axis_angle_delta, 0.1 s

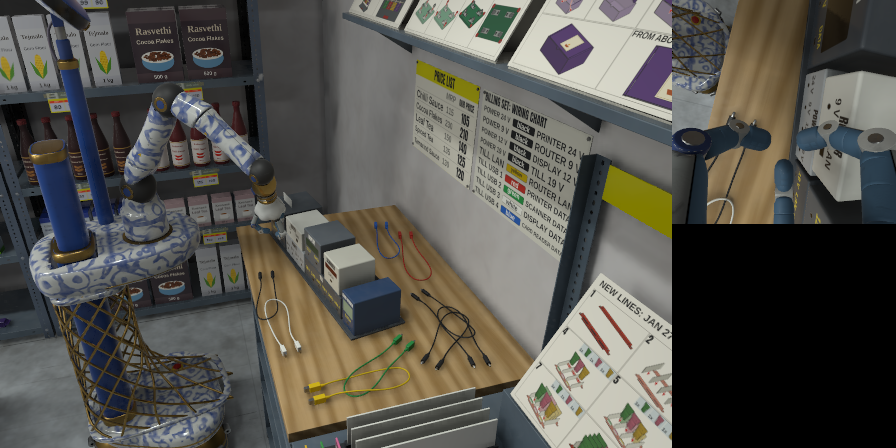R 424 -244 992, 19 28 -94, 93 -36 8, 27, tips 0 -22 133, 18 11 133, -18 11 133. Base. Camera -1 -1678 1790, 36 81 -46, 91 -41 -2

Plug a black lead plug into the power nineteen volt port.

position: -1.3 -2.1 -2.5; rotation: -0.11 -0.17 0.98 8.7; thumb: 0.0 0.0 0.0; index: 0.0 0.0 0.0; middle: 0.0 0.0 0.0
base: 0.0 0.0 0.0
